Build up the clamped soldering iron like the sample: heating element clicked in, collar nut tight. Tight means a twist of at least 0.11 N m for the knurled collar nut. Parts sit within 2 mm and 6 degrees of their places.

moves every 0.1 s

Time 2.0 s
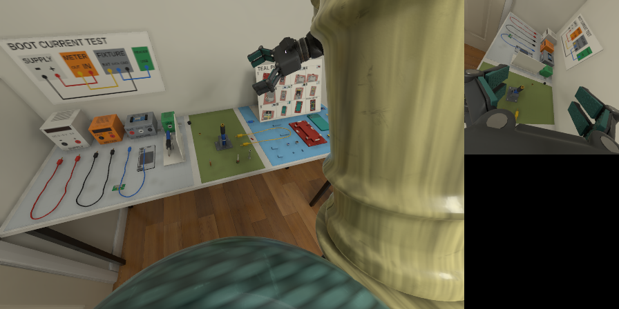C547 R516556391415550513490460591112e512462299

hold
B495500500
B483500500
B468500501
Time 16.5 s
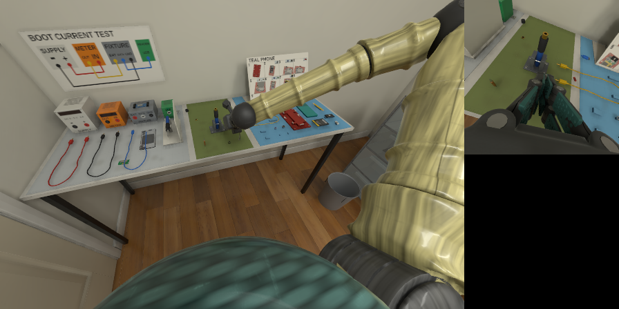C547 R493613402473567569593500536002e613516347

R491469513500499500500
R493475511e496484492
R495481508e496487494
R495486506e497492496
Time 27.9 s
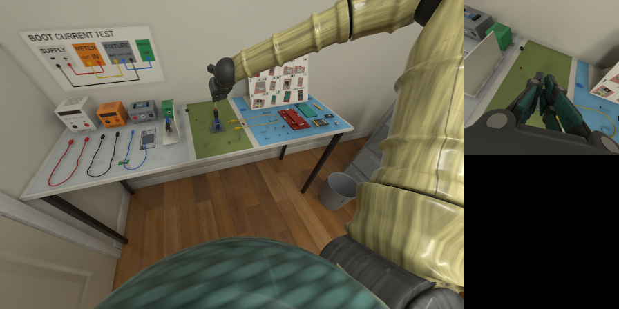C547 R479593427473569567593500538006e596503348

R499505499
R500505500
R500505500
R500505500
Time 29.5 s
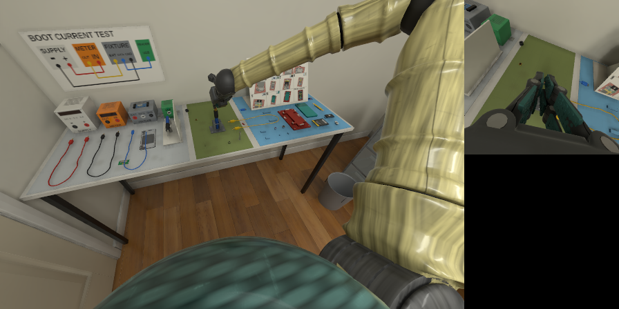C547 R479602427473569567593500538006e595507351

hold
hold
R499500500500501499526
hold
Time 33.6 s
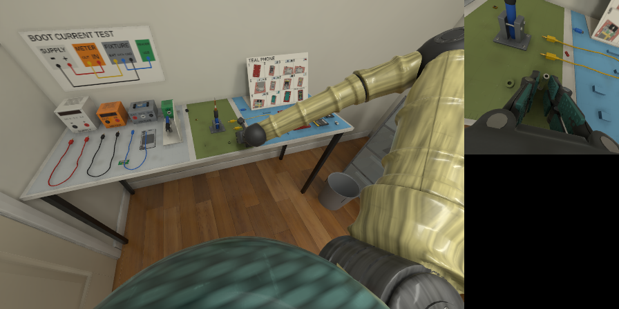C547 R510637404481567572597500525010e621531351

hold
hold
hold
hold
R500491500
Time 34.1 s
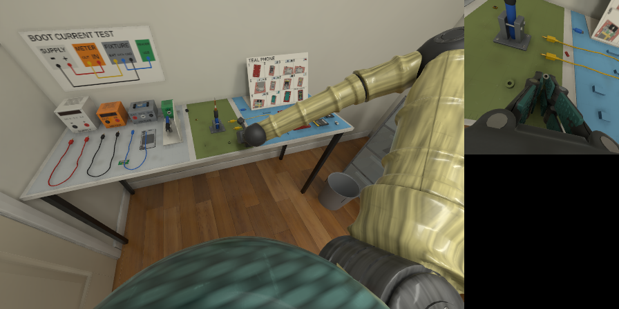C547 R510636404481567572597500525008e621531351

R499482500
R498473501500499500500
R496468503
R489464507500498499500
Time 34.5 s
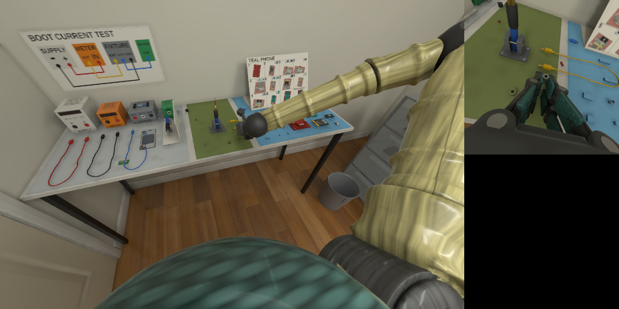C547 R508624405480567572596500527008e622525346

R482461512500497499500e487470492
R477458515500497500500
R476457516500497500500
R476457517500497500500
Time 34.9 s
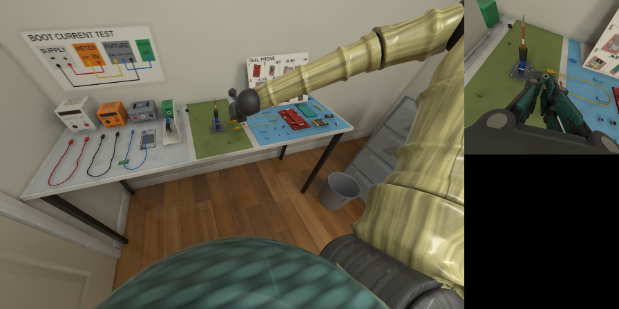C547 R499606412478567571595499531008e616512343

R476458517500497500500
R476458516500497500500
R477459516500497501500
R478465515
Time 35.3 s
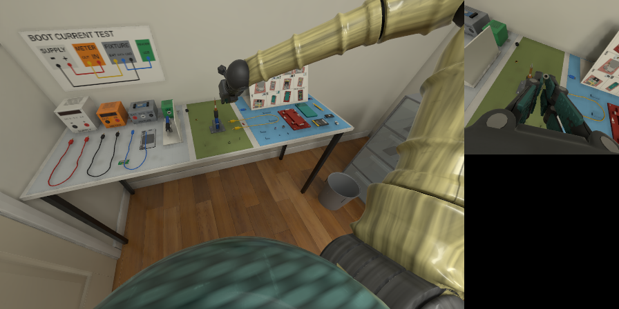C547 R489589419474567569594500535008e608502341

R479471515501498500500
R480482514501498500500
R482493513500498500500
R486504510
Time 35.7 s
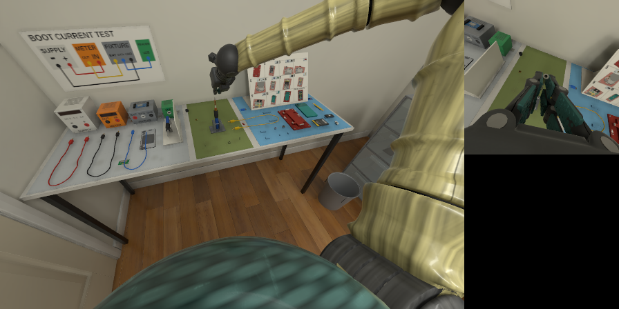C547 R480582425473567569593500537008e600498342

R491510507
R495508503
hold
hold
hold
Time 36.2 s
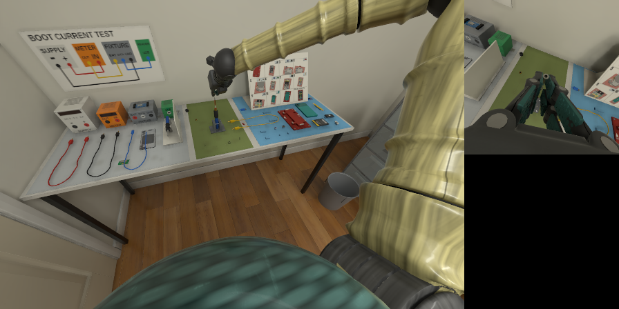C547 R479585426473567569593500537008e597499344

R500501499
R500503500
R500505500
R500505500
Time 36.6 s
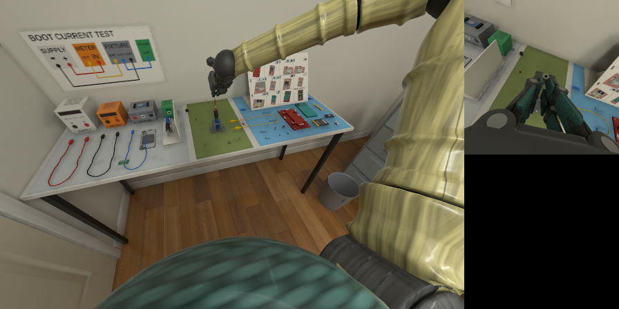C547 R479587426473567569593500537008e597499345

R500505499
R499505499
R499505500
R500505500
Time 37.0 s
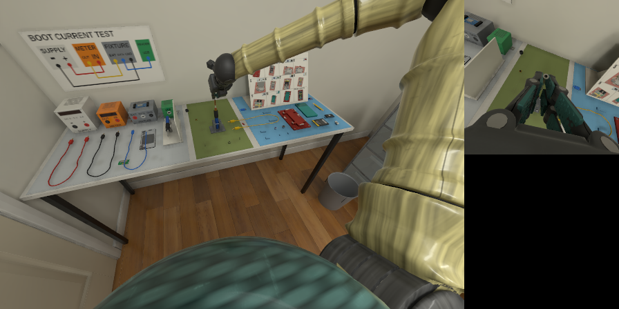C547 R479589426473567569593500537008e597500345

R500505500
R500505499
R499506499
R499506500
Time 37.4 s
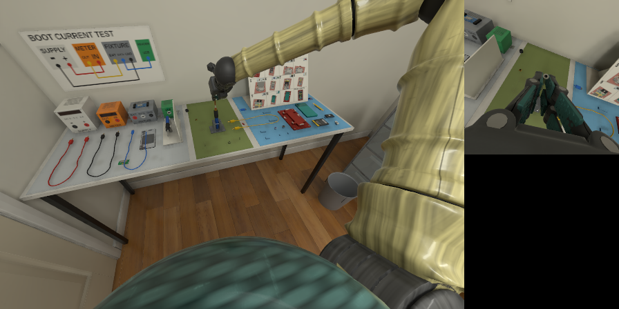C547 R479591426472567569593500537008e597501346

R500505500
R500504500
R500504499
R500505500
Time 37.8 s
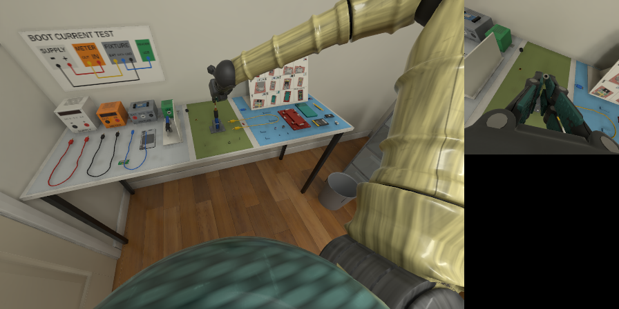C547 R479593426472567569593500537008e597502347

R500505500
R499505500
R499506499
R500506499
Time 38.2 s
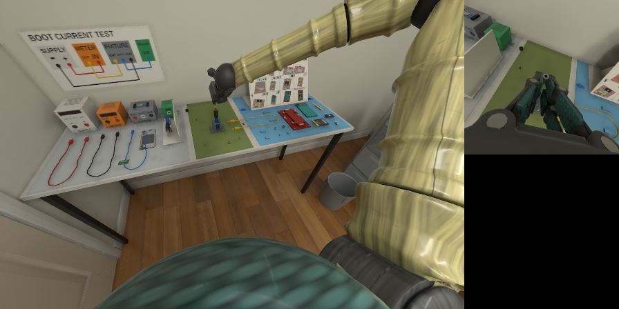C547 R479596426473567569593500537008e596504348

R500505500
R500504500
R499504500
R499505499
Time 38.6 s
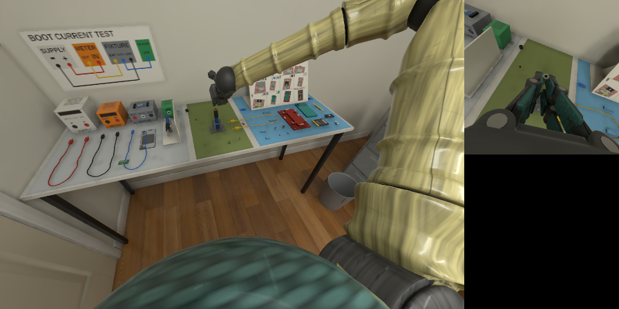C547 R479598426472567569593500537008e596505349

R500505500
R500505500
R500505500
R500506499
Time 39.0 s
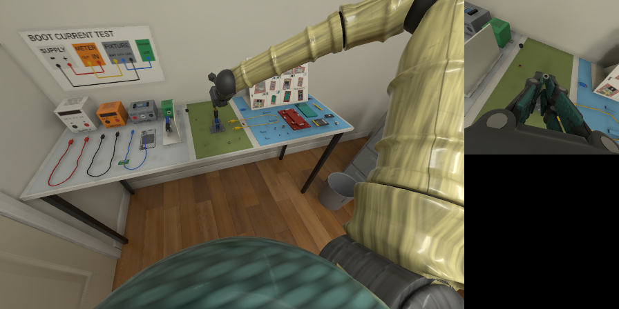C547 R479601426472567569593500537008e596506350

R500504500
R499502500
hold
hold
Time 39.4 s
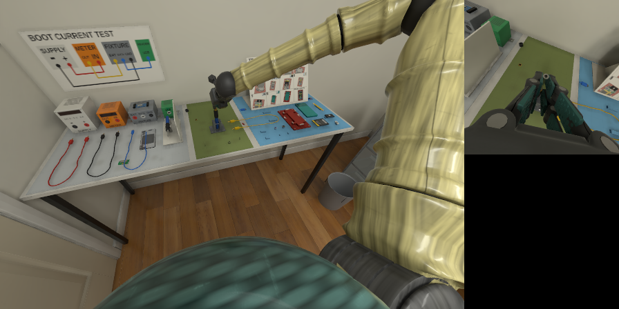C547 R479602426472567569593500537008e596507351

hold
R500499500
R500501500
R500503500
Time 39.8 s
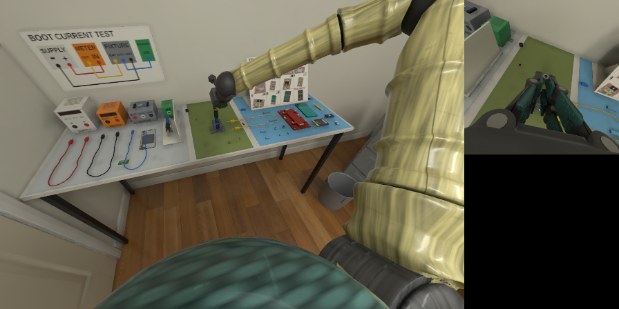C547 R479602426472567569593500537008e596507351

R500505500
R500505499
R500503499
hold
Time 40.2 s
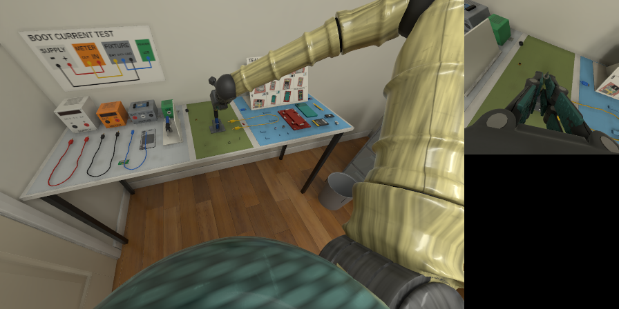C547 R479604426472567569593500537008e596508352

hold
R500500500500500500523
hold
hold
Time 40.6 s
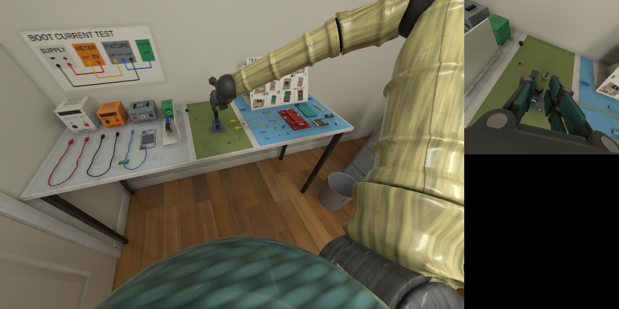C547 R479604426472567569593500537032e596508352

hold
hold
hold
R500488499
R500474498
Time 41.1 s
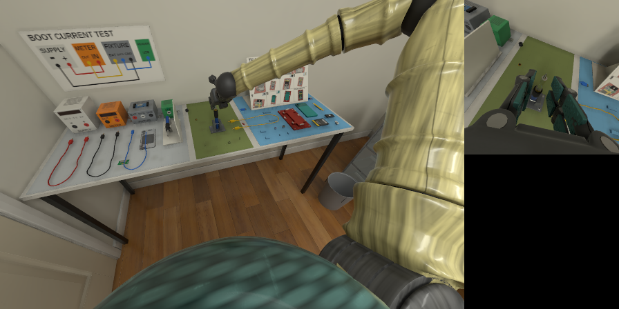C547 R479601426472567569593500537031e596507351

R500463496
R499460497
R495465502
R490473508499499500514
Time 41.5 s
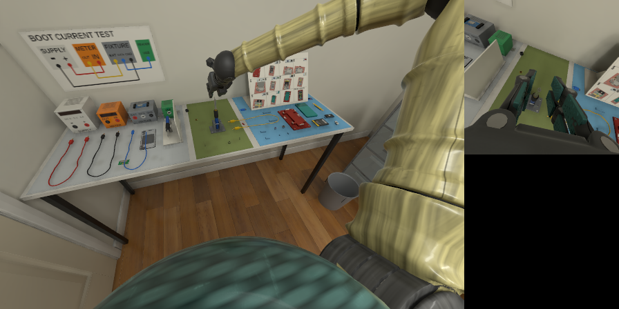C547 R478585426472567569593500538032e597499345

R483487516499497499500
R476499524498495498500
R469509530497493498500
R465514534497492498500
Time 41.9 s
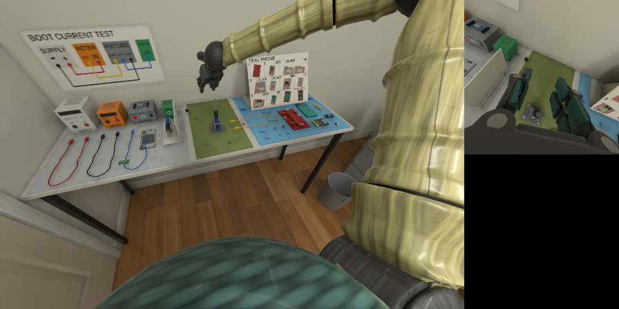C547 R466586437468571564589499545045e587499349

R464515536498492498500
R464515537498492498500
R464516536498492499500
R464517536498492499500
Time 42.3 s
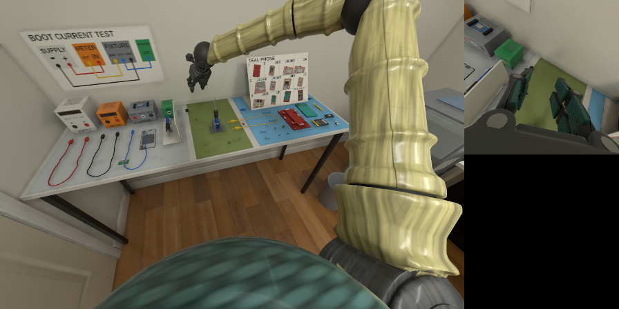C547 R450592453463574556583499556045e571508359

R465520535497492498500
R466524534497492498500
R469531531498492498500
R473536528498492499500
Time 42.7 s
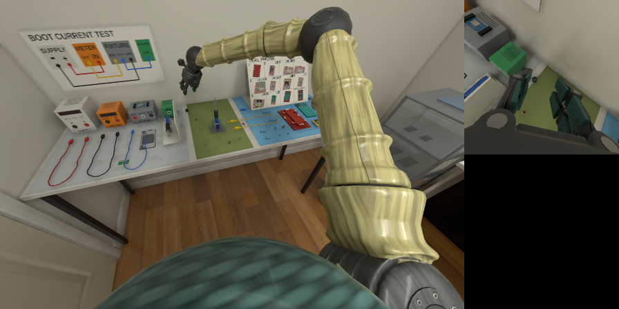C547 R436604467460578548576499565045e556525370

R477540523498493499500
R481543518498493498500
R486540513499493498500
R490535509499494499500
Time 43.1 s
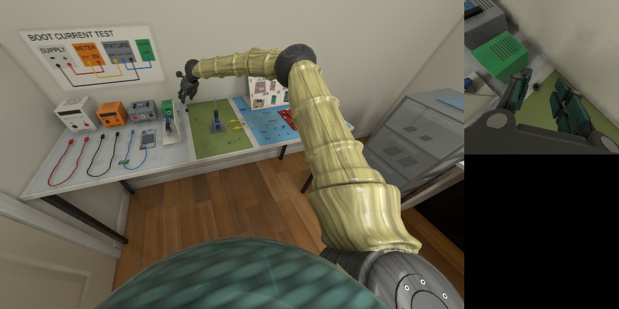C547 R428621474457581540568500573045e546545377

R495527506499496500500
R496520504499498500500
R497510501500499500500
hold
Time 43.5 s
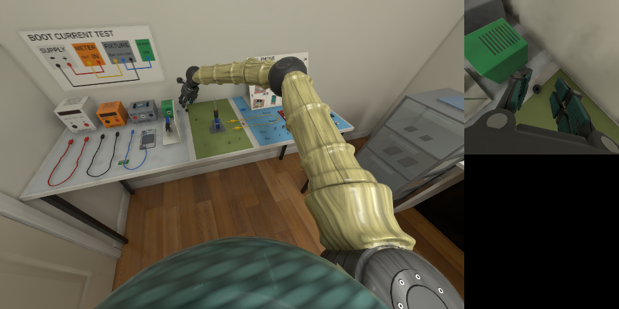C547 R426628476456581538566501575045e543553378

hold
R501500500
hold
hold
